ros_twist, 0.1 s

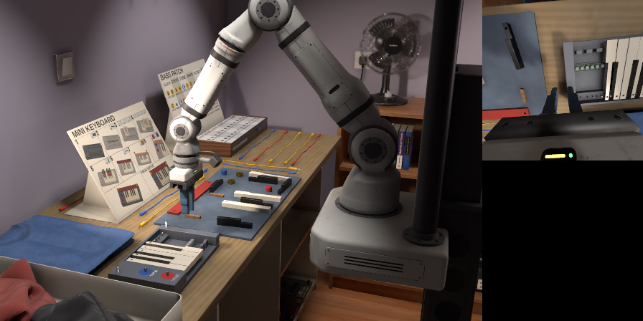R 529 50 96, 0 0 -100, 2 100 0, 19. Base. Camera -66 1389 718, 30 -90 -32, -95 -32 0

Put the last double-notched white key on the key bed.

twist: {linear: {x: -0.063, y: -0.275, z: 0.002}, angular: {x: -0.01, y: -0.03, z: -0.04}}
gripper: {position: 0.019}
cmd_vel: {linear: {x: 0.000, y: 0.000}, angular: {z: 0.00}}
